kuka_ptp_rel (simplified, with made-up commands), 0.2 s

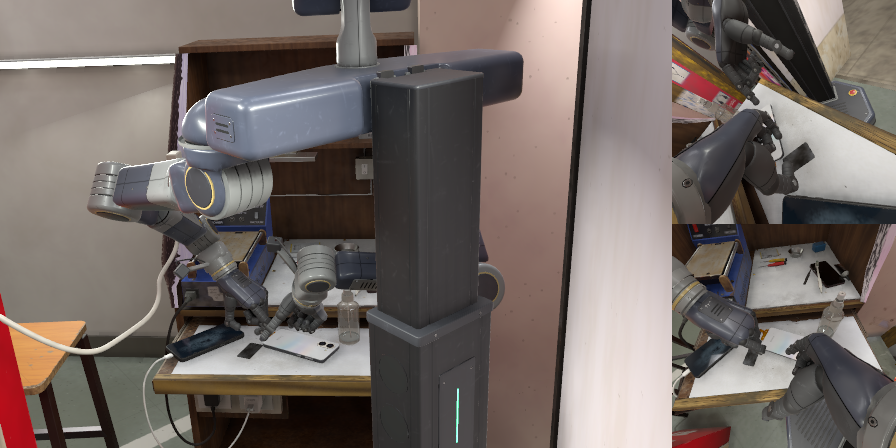R joints 3 -17 -71 107 -55 -93 141, 270 27 855, 45 42 -79, 41 -88 -24, 64, tips 15 -7 124, 15 100 125, 6 44 74, -10 40 67, -21 39 60. L joints 9 75 -122 58 -48 70 57, 389 32 798, 0 0 -100, 92 40 0, 23, tips 16 -20 106, 17 -73 108, 6 -44 75, -10 -40 66, -21 -39 59. Torso joints 628. Camera -769 680 1524, 74 -58 -35, -63 -78 -5

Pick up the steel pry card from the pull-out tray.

R: GRIP(64.3)
L: PTP_REL {A1 -0.97, A2 -1.94, A3 -0.16, A4 -2.54, A5 -0.27, A6 -0.25, A7 -1.27}
L: GRIP(27.5)
L: SET_thumb({thumb_x 0.0, thumb_y 2.8, thumb_z -0.6})
L: SET_index({index_x -1.0, index_y -3.1, index_z 0.8})
